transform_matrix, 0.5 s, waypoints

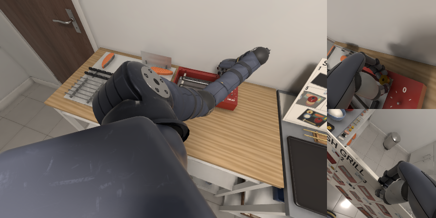R 417 -376 334, -16 14 -98, 73 -65 -21, 0, tips 15 39 124, 22 54 125, 5 50 126, -13 47 122, -27 50 109. L 567 535 82, 0 0 -100, 26 -97 0, 17, tips 15 -30 124, 25 -63 125, 6 -62 125, -10 -43 56, -22 -41 51. Base. Head 73 56. Camera 73 67 645, 17 53 -83, 95 -30 0
right matrix: 0.667 0.728 -0.157 0.417 0.745 -0.653 0.137 -0.376 -0.003 -0.209 -0.978 0.334; gripper: 0.000; thumb: 0.015 0.039 0.124; index: 0.022 0.054 0.125; middle: 0.005 0.050 0.126; ring: -0.013 0.047 0.122; little: -0.027 0.050 0.109
left matrix: 0.966 0.258 -0.001 0.567 0.258 -0.966 0.002 0.535 -0.001 -0.002 -1.000 0.082; gripper: 0.017; thumb: 0.015 -0.030 0.124; index: 0.025 -0.063 0.125; middle: 0.006 -0.062 0.125; ring: -0.010 -0.043 0.056; little: -0.022 -0.041 0.051
base: 0.000 0.000 0.000
head: 1.265 0.978

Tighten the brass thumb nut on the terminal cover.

right matrix: 0.674 0.722 -0.156 0.417 0.739 -0.660 0.137 -0.375 -0.004 -0.208 -0.978 0.336; thumb: 0.014 0.054 0.119; index: 0.020 0.046 0.122; middle: 0.005 0.045 0.124; ring: -0.013 0.046 0.121; little: -0.027 0.049 0.109
left matrix: 0.929 -0.370 0.001 0.567 -0.370 -0.929 0.000 0.535 0.001 0.000 -1.000 0.084; gripper: 0.002; thumb: 0.017 -0.051 0.117; index: 0.022 -0.053 0.122; middle: 0.006 -0.055 0.122; ring: -0.011 -0.044 0.055; little: -0.021 -0.041 0.051
